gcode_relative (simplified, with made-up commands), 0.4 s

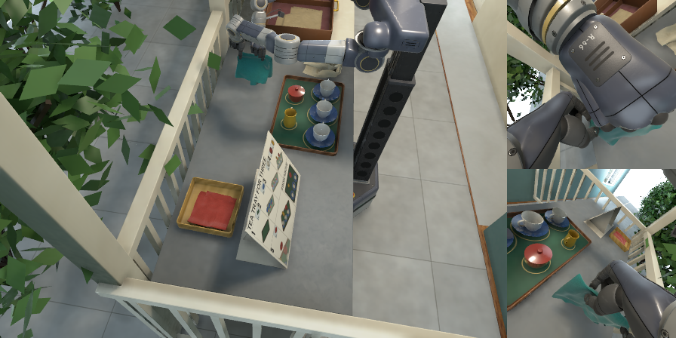R 513 -40 194, -2 -3 -100, -17 99 -2, 0, tips 15 40 123, 16 55 125, 7 45 63, -10 43 56, -22 42 51. L 620 -38 192, 3 10 -99, -15 98 10, 0, tips 16 -39 123, 17 -54 124, 7 -45 62, -10 -43 56, -22 -42 51. Base. Camera 310 1348 1270, 10 -56 -82, -98 -17 0

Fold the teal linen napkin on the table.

T1 G91 G1 X0.1 Y-1.6 Z-0.3 A0.2 B0.1 C0.0 S0.4
T2 G91 G1 X0.1 Y-1.5 Z0.0 A0.2 B0.1 C0.0 S0.6
M100 (base) 0.6 -0.8 -0.1
